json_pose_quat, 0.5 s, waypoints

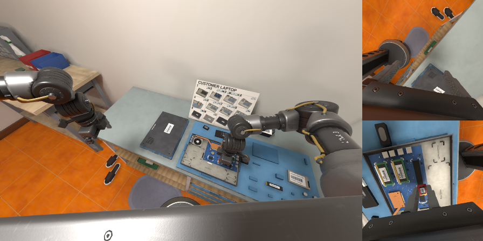R 368 -248 904, 0 0 -100, -93 37 0, 21. L 441 340 1089, 0 0 -100, 100 0 0, 110. Base. Camera 126 -8 1582, 62 -3 -78, -5 -100 0
{"right": {"position": [0.368, -0.248, 0.904], "rotation": [0.000, -0.559, 0.829, -0.001], "gripper": 0.021}, "left": {"position": [0.441, 0.340, 1.089], "rotation": [0.000, -0.707, -0.707, -0.001], "gripper": 0.110}, "base": [0.000, 0.000, 0.000]}

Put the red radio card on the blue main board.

{"right": {"position": [0.400, -0.205, 0.892], "rotation": [0.001, -0.537, 0.844, 0.002], "gripper": 0.011}, "left": {"position": [0.440, 0.339, 1.090]}}
